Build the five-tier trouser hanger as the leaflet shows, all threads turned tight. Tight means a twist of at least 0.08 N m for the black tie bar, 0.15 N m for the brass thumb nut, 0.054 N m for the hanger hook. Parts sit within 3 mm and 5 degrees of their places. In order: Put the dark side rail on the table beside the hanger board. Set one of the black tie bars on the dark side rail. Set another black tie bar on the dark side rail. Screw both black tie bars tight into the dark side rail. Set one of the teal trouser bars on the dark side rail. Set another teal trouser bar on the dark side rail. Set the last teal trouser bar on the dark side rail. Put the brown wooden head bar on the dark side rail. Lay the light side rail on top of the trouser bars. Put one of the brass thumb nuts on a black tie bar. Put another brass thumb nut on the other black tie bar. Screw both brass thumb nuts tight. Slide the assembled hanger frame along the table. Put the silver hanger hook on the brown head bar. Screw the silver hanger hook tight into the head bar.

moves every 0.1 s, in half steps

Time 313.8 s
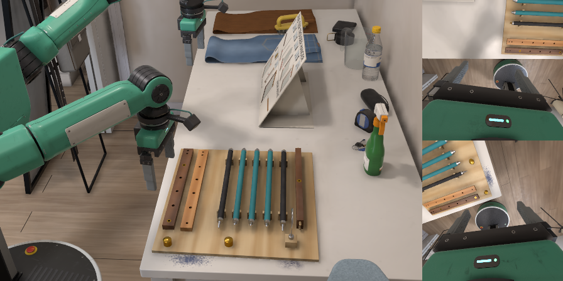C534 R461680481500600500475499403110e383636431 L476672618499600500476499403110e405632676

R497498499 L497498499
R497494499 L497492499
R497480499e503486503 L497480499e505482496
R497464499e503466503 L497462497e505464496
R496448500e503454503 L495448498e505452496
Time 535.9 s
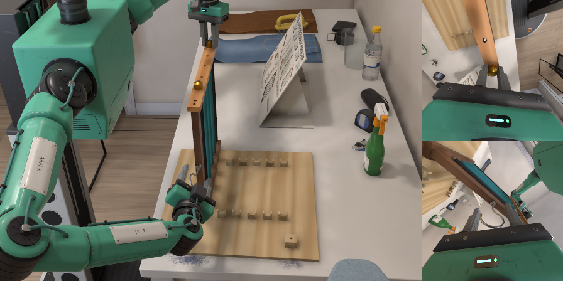C534 R478704511511501599415448510057e405660409 L488659605499600500413499549022e486618696

R499498503488500387460e503504501
R499498503493500426460
R498498501497500469480 L500504500
R496500501500500494497
R499500503501500508500
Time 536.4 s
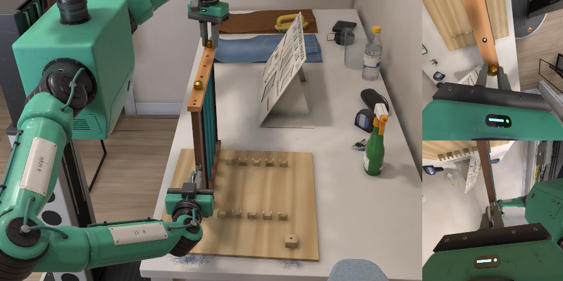C534 R478704511511500599401501511006e405660409 L488659605499600500413499549022e486618696

R499498503505500552504
R498498501509500595500
R498498501511500618500
R499498503514500623500 L498502501
R499500503514500623500
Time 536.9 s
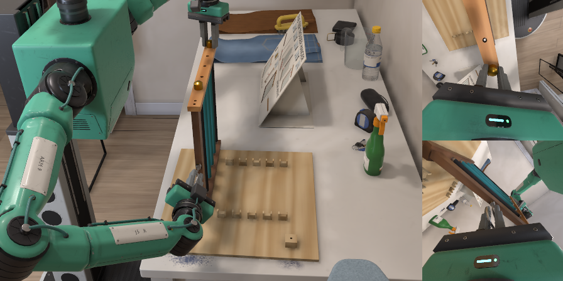C534 R478704511510501599430429508009e405659409 L488659605499600500413499549022e486618696

R498498501511500622500
R498498501512500624500e511492500
R498498501512500624500
R499498503514500623500
R499500503514500623500
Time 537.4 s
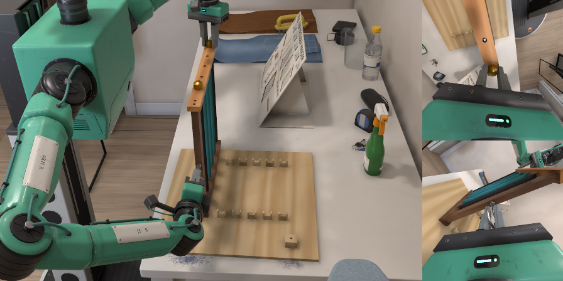C534 R478704511510501600533406497009e407658409 L488659605499600500413500549022e486618696

R498498501512500624500
R498498501512500624500
R498498501511500622500 L501504502
R499498503512500613500e511494500
R499498503507500572500
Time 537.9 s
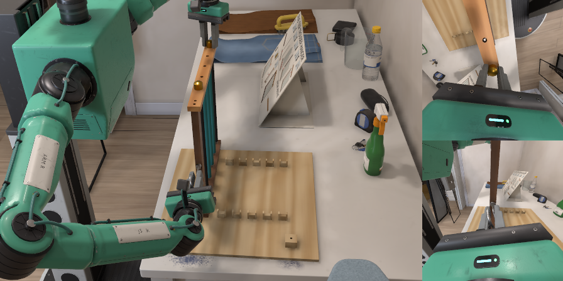C534 R478704511510500600599488491009e408657408 L488659605499600500413499549022e486618696

R499498503502500527500 L500502500
hold
hold
R498500501500500500521
R498500501499500492540
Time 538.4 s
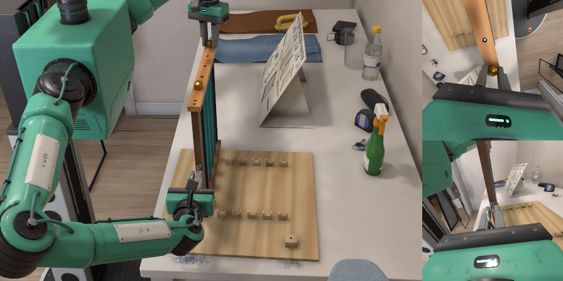C534 R478704511510500600600500490010e408656408 L488659605499600500413499549022e486618696

R496500501496500450540
R496500501490500403526
R498498501486500381500
R501498502486500377500
R499498503487500378500
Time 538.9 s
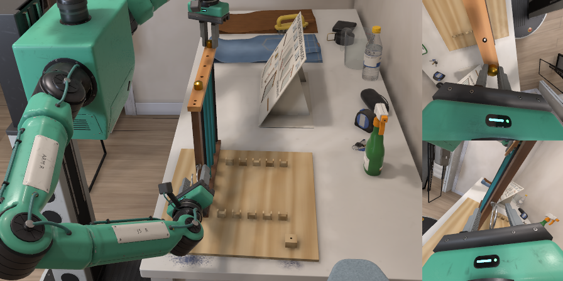C534 R478704511510501600569428494058e407658409 L488659605499600500413499549022e486618696

R498498501487500378500
R498498501488500376500e500502500 L498504501
R498500501488500376500
R499498503486500377500
R499500503486500377500 L501502502
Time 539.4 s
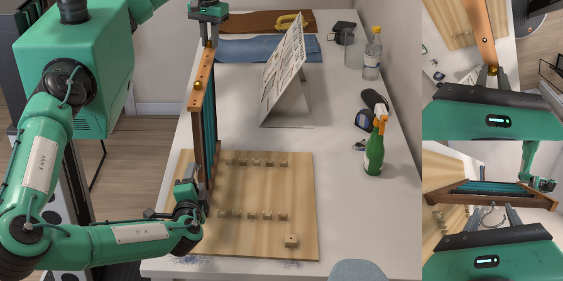C534 R478704511510501599466406504058e406659409 L488659605499600500413500549022e486618696

R499498503486500377500
R498498501486500377492
R498498501486500377500 L498504501
R498498501488498387460e505506502
R499498503493498428500
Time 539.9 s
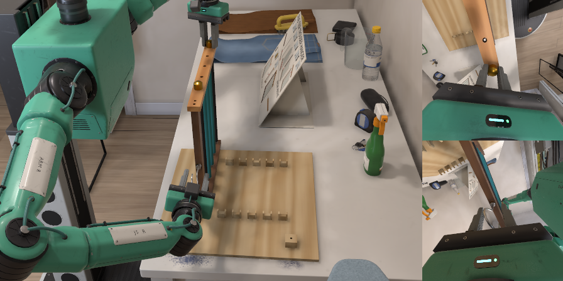C534 R478704511510501599401488510030e405660409 L488659605500600500413500549022e486618696

R499498503497500471500 L501502502
hold
R498498501501500508500
R498498501504500550500 L498504501
R499498503509500595500
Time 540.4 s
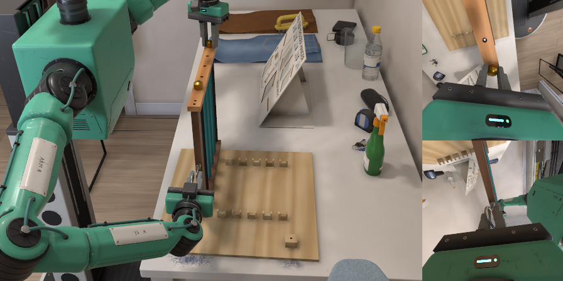C534 R478704511510501599401487510010e405660409 L488659605499600500413499549022e486618696

R499500503511500618497
R499500503513500622509
R498498501514500623500
R498498501513500622500e508492499
R498498501511500622500 L501502502
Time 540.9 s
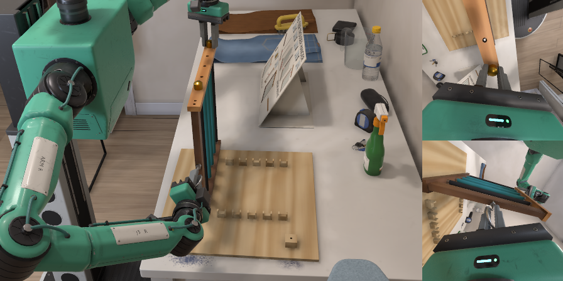C534 R478704511510500600467406504010e406659409 L488659605499600500413500549022e486618696

R499498503512500624500
R499498503512500624500
R499498503512500624500 L498504501
R499500503511500622500
R498500501513500622500
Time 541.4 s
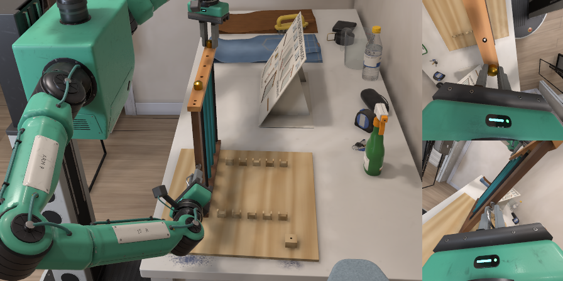C534 R478704511509501600571430494010e407658409 L488659605499600500413500549022e486618696

R498498501513500622500e508492499
R499498503510500614520
R499498503507500574500
R498500501503500529500
R498498501
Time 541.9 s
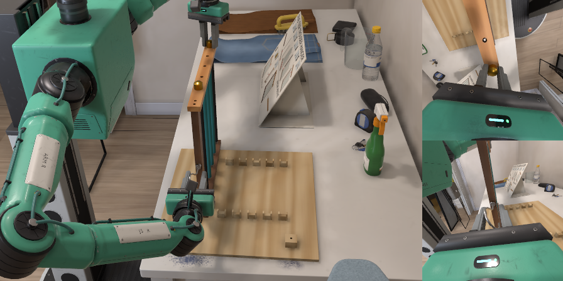C534 R478704511509500600600500491030e408657409 L488659605499600500413499549022e486618696

R498498501499500492528
R499498503496500450500
R499498503491500405500
R498498501486500381500
R498498501486500377500
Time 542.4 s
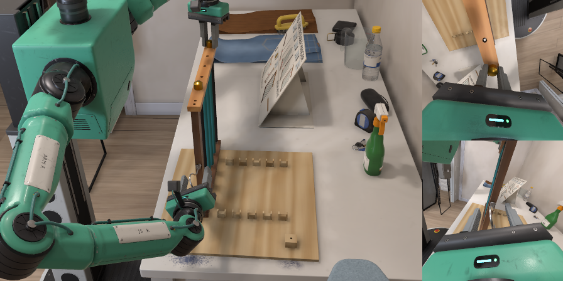C534 R478704511509501600584446493058e407658409 L488659605499600500413499549022e486618696

R498500501486500377500
R499500503488500376500e504502500
R499498503489500378500 L501502502
R499498503488500376500
R498500501486500377500
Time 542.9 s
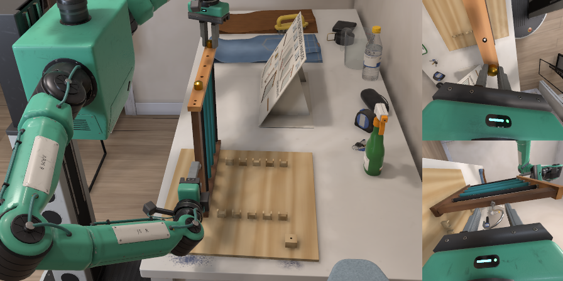C534 R478704511510501600488401502058e407659409 L488659605499600500413499549022e486618696

R498498501486500377500 L498504501
R499498503487500378500
R499498503488500376492
R499498503489500378500
R498498501487500385460
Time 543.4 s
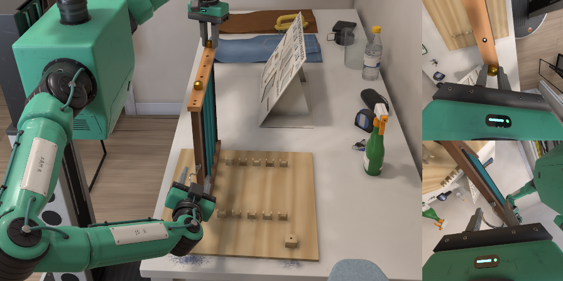C534 R478704511510500599406468510050e405660409 L488659605499600500413499549022e486618696

R498498501493500426460
R498498501497500471500
hold
R499498503499500509500
R499498503504500550500e508492499
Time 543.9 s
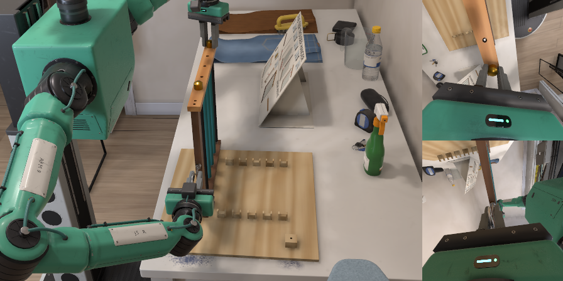C534 R478704511510501599401498510009e405661409 L488659605499600500413499549022e486618696

R498498501511500594500
R498498501511500618500
R498500501512500624500
R499500503513500622500
R499498503513500622500
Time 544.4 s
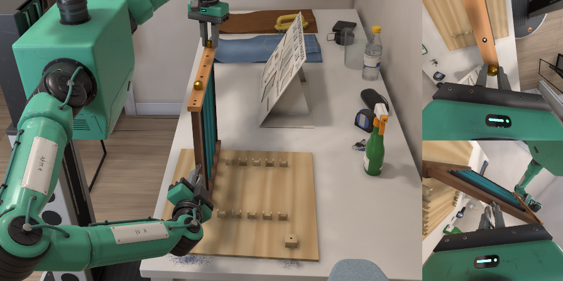C534 R478704511510501599447415506010e406659409 L488659605499600500413499549022e486618696

R499498503511500622500 L501502502
R498498501512500624500
R498498501512500624500e511492500
R498500501512500624500 L498504501
R499500503511500622500
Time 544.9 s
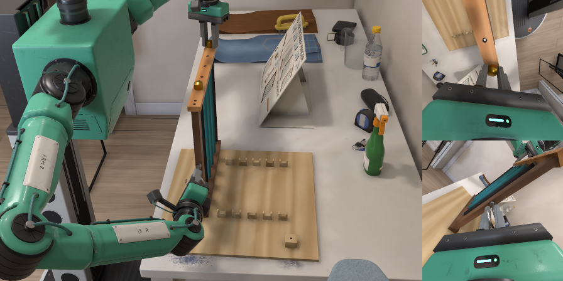C534 R478704511509501600554416496010e407658409 L488659605499600500413499549022e486618696

R499500503513502622500
R499498503514502623500
R498498501512500613500
R498498501507498572500
R499498503503498529500
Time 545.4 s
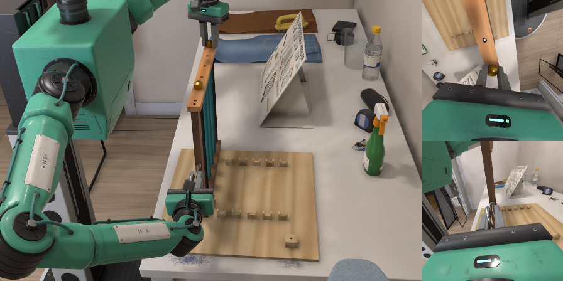C534 R478704511510500600599497490010e408657409 L488659605499600500413499549022e486618696

hold
hold
R498498501497502499520
R498498501496502491540
R498498501494500451540
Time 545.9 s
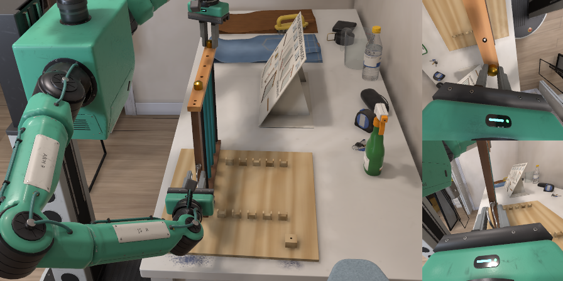C534 R478704511510501599599497490034e408657408 L488659605499600500413499549022e486618696

R498498501491500405524
R500498500489500382500e503502501
R499498503487500378500
R499498503486500377500
R498500501488500376500
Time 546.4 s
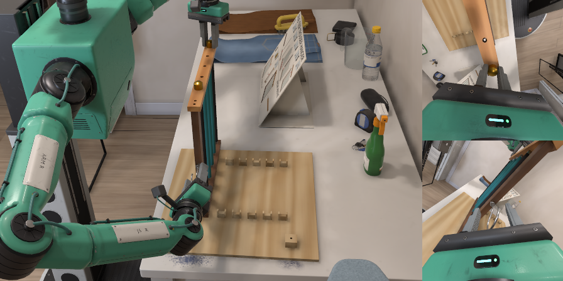C534 R478704511510501599552415495058e407658409 L488659605499600500413499549022e486618696

R498498501488500376500
R499498503486500377500
R499498503487500378500
R498498501487500378500e503504501
R498498501488500376500
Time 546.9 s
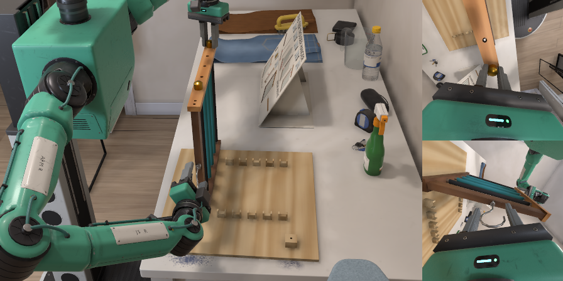C534 R478704511510500599446416506058e406659409 L488659605499600500413499549022e486618696

R498498501486500377492
R499500503486500377500 L501502502
R499498503488500387460
R499498503493498428460
R498498501497500471500 L498504501
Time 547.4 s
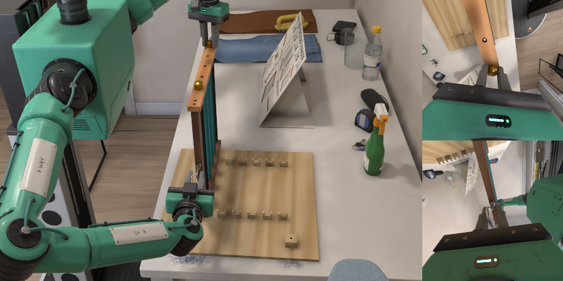C534 R478704511510500600400498510010e405661409 L488659605499600500413499549022e486618696

hold
R496500501501500508500
R499500503504500550500
R499498503508500593500
R499498503513500615497e508492499
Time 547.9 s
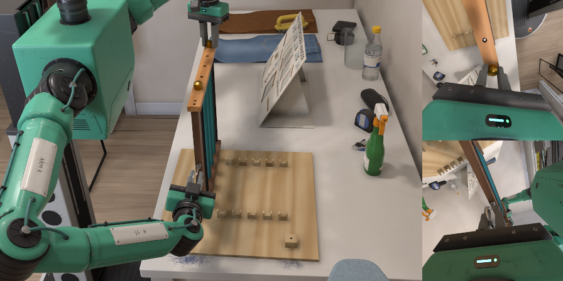C534 R478704511510500599406467510011e405661409 L488659605499600500413499549022e486618696

R498498501513500622500
R498498501513500622500
R498500501513500622504
R499498503513500622500
R499498503511500622500
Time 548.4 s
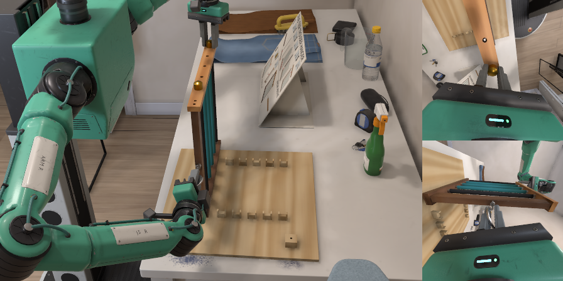C534 R478704511510500599486401501009e406659409 L488659605499600500413500549022e486618696

R499498503511500622500
R498498501513500622500e511492500
R498498501513500622500
R499498503513500622500 L501502502
R499500503511500622500
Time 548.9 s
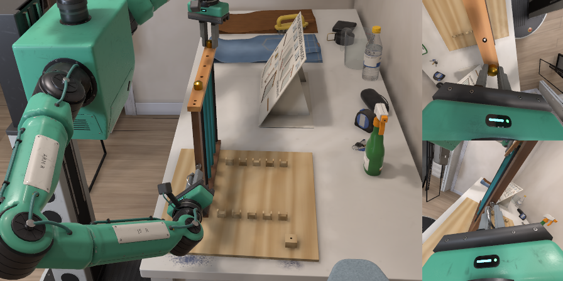C534 R478704511510500599582444492009e407657408 L488659605499600500413499549022e486618696

R499500503511500622500
R499498503513500622500 L498504501
R498498501512500613500
R498498501507500572500
R499498503502500527500
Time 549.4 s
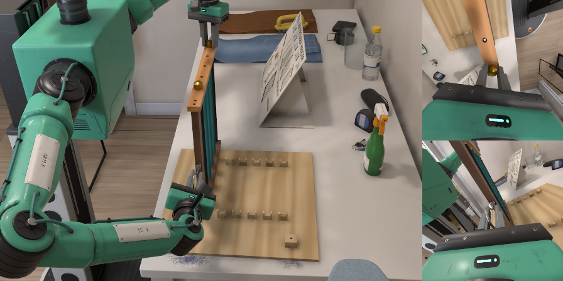C534 R478704511510501600593536490011e408656408 L488659605499600500413499549022e486618696

hold
hold
R498498501500500500525 L501504502500500500516
hold
hold
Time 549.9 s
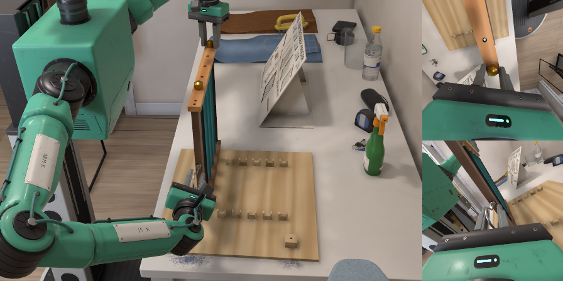C534 R478704511510501600592538491032e408656408 L488659605499600500413499549037e486618696

L498504501
R498498501 L498502501
R498498488 L498488501
R496498474 L501470502
R493498455 L501446504e493476498
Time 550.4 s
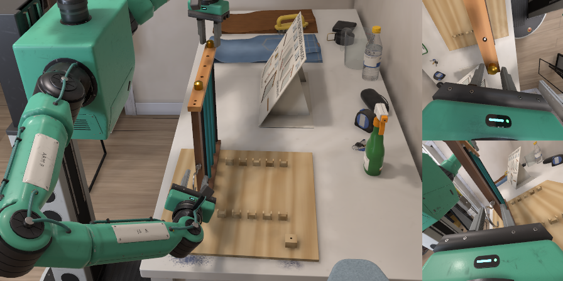C534 R478704508510501600592538491036e406656408 L488656605499600500413499549038e486617696

R490498442 L503436514e485474506
R490494431 L517444543e470492529
R491490428 L531462574
R494480434 L537474584
R494476445 L533482579
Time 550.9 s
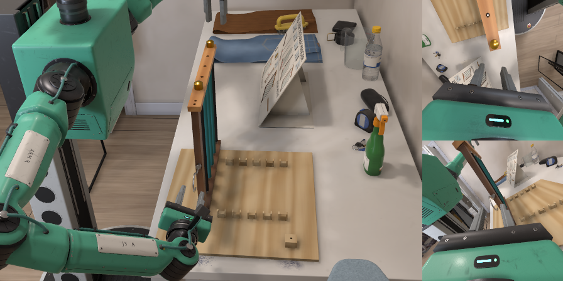C534 R476702491510501600592538490036e398650408 L494644617499600499413499549038e478617704

R494478457 L525486559
R495484470 L515490539
R496490484 L507494519
hold
hold
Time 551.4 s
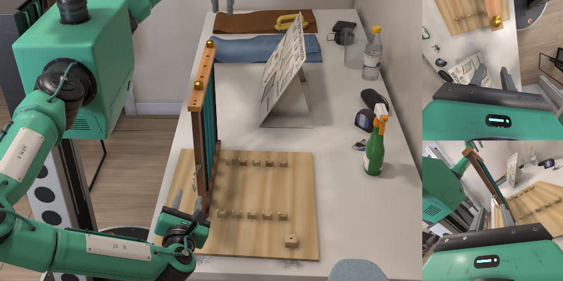C534 R475699483510501600592538490036e394648408 L498642626499600500413499549038e473620709

hold
hold
hold
L497500503
hold
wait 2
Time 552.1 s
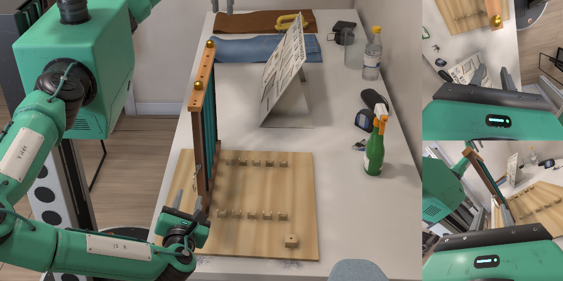C534 R475699484510501600592538491036e394648408 L498642627499600500413499549038e473620709

hold
hold
hold
hold
L499498503
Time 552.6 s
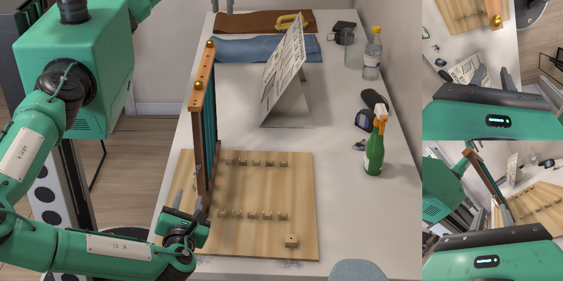C534 R475699484510501600592538491036e394648408 L498642627499600500413499549038e473620709

done
